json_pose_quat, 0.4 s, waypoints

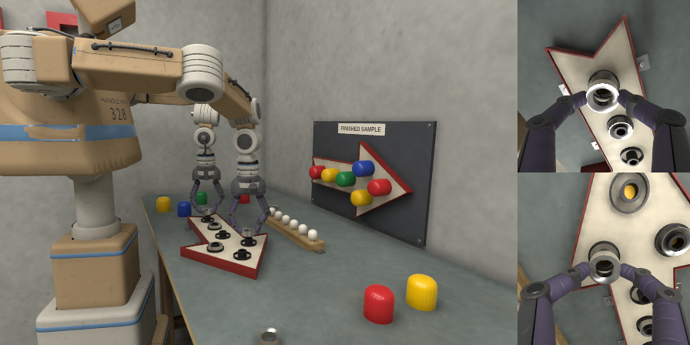R 427 -107 66, 0 0 -100, -100 -1 0, 29, tips 0 -22 145, 0 23 146. L 311 107 64, 0 0 -100, 100 -1 0, 29, tips 0 22 146, 0 -24 146. Base. Camera 347 -922 351, 13 98 -16, 99 -13 0
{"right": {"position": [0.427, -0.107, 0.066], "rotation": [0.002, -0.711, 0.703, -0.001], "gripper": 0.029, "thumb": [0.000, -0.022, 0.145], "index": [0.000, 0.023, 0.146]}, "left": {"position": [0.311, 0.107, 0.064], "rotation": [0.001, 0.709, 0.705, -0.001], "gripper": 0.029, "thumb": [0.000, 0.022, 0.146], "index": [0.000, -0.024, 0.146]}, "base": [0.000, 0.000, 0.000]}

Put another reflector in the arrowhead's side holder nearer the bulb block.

{"right": {"position": [0.428, -0.108, 0.059], "gripper": 0.014, "thumb": [0.000, -0.002, 0.137], "index": [0.000, -0.007, 0.132]}, "left": {"position": [0.311, 0.108, 0.058], "gripper": 0.014, "thumb": [0.000, -0.001, 0.137], "index": [0.000, 0.008, 0.132]}}
